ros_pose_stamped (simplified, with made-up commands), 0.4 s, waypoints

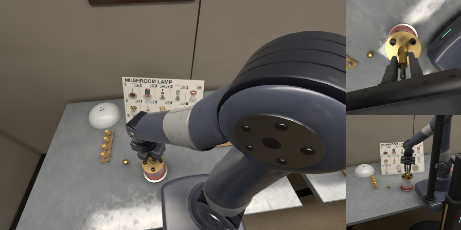R 245 202 179, 0 0 -100, -48 -88 0, 24. Base. Head -7 53. Camera 14 145 750, 60 -7 -80, -12 -99 0
pose: {position: {x: 0.2446, y: 0.2023, z: 0.1791}, orientation: {x: 0.969, y: -0.249, z: 0.000, w: 0.002}}
gripper: {position: 0.0243}
base: {forward: 0.0000, left: 0.0000, turn_left: 0.000}
head: {pan: -0.121, tilt: 0.921}

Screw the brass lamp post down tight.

pose: {position: {x: 0.2445, y: 0.2021, z: 0.1788}, orientation: {x: 0.968, y: -0.253, z: 0.000, w: 0.003}}
gripper: {position: 0.0000}
base: {forward: 0.0001, left: 0.0000, turn_left: 0.000}
